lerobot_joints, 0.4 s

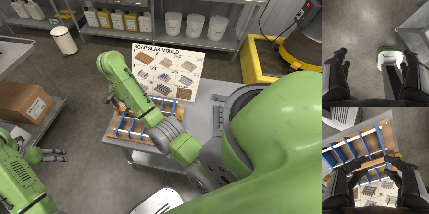R joints -9 3 60 56 105 165 87, 539 -126 178, 2 1 -100, 89 45 2, 39, tips 19 -27 146, 18 28 146, -18 28 146, -18 -28 147. L joints 10 -15 65 64 114 155 -166, 476 268 128, 0 0 -100, 0 -100 0, 126, tips 18 74 147, 18 -74 147, -18 -74 147, -18 74 147. Torso joints 746. Base. Head -33 55. Camera 92 -39 773, 48 -31 -82, -55 -84 0
{"right_j1.pos": -8.8, "right_j2.pos": 3.2, "right_j3.pos": 59.9, "right_j4.pos": 56.1, "right_j5.pos": 105.1, "right_j6.pos": 164.8, "right_j7.pos": 87.2, "right_grip.pos": 31, "right_thumb_x.pos": 18.8, "right_thumb_y.pos": -27.4, "right_thumb_z.pos": 146.0, "right_index_x.pos": 18.4, "right_index_y.pos": 27.6, "right_index_z.pos": 146.1, "right_middle_x.pos": -18.4, "right_middle_y.pos": 27.8, "right_middle_z.pos": 146.2, "right_ring_x.pos": -18.4, "right_ring_y.pos": -27.8, "right_ring_z.pos": 146.6, "left_j1.pos": 10.2, "left_j2.pos": -14.7, "left_j3.pos": 65.4, "left_j4.pos": 64.5, "left_j5.pos": 114.3, "left_j6.pos": 154.6, "left_j7.pos": -165.9, "left_grip.pos": 100, "left_thumb_x.pos": 18.4, "left_thumb_y.pos": 74.0, "left_thumb_z.pos": 146.6, "left_index_x.pos": 18.4, "left_index_y.pos": -74.1, "left_index_z.pos": 146.5, "left_middle_x.pos": -18.4, "left_middle_y.pos": -74.1, "left_middle_z.pos": 146.5, "left_ring_x.pos": -18.4, "left_ring_y.pos": 74.1, "left_ring_z.pos": 146.5, "t1.pos": 745.8, "forward.pos": 0.0, "left.pos": 0.0, "turn_left.pos": 0.0, "pan.pos": -33.2, "tilt.pos": 55.2}

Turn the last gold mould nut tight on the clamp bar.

{"right_j1.pos": -8.7, "right_j2.pos": 1.1, "right_j3.pos": 64.0, "right_j4.pos": 53.5, "right_j5.pos": 104.8, "right_j6.pos": 165.2, "right_j7.pos": 86.8, "right_grip.pos": 31, "right_thumb_x.pos": 18.8, "right_thumb_y.pos": -27.5, "right_thumb_z.pos": 146.1, "right_index_x.pos": 18.4, "right_index_y.pos": 28.1, "right_index_z.pos": 146.1, "right_middle_x.pos": -18.4, "right_middle_y.pos": 27.5, "right_middle_z.pos": 146.2, "right_ring_x.pos": -18.4, "right_ring_y.pos": -27.8, "right_ring_z.pos": 146.6, "left_j1.pos": 10.1, "left_j2.pos": -14.8, "left_j3.pos": 65.4, "left_j4.pos": 64.6, "left_j5.pos": 114.3, "left_j6.pos": 154.5, "left_j7.pos": -165.8, "left_grip.pos": 100, "left_thumb_x.pos": 18.4, "left_thumb_y.pos": 74.0, "left_thumb_z.pos": 146.6, "left_index_x.pos": 18.4, "left_index_y.pos": -74.1, "left_index_z.pos": 146.5, "left_middle_x.pos": -18.4, "left_middle_y.pos": -74.1, "left_middle_z.pos": 146.5, "left_ring_x.pos": -18.4, "left_ring_y.pos": 74.1, "left_ring_z.pos": 146.5, "t1.pos": 745.8, "forward.pos": 0.1, "left.pos": 0.1, "turn_left.pos": 0.0, "pan.pos": -33.2, "tilt.pos": 55.2}
